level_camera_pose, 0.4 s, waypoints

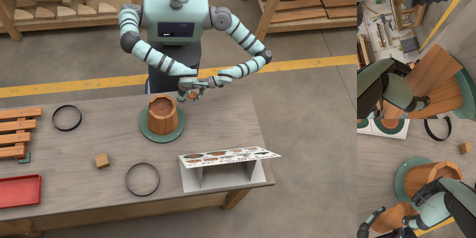R 100 1347 806, 32 82 48, -60 56 -56, 29, tips 12 18 105, 17 60 105, 4 60 106. L 131 1426 845, -46 58 -67, 85 7 -52, 29, tips 12 -19 104, 17 -62 105, 4 -59 104. Base. Camera 2381, 4 89 45, 100 -4 0
R525837452532582548440556444029t500500500i500500500m500500500 L533857461454558433585507448029t500500500i500500500m500500500 B500500500

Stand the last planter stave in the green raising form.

R526840453532582548440556444029t500499499 L533856461454558433585507448014t502487497i499510499m500502499
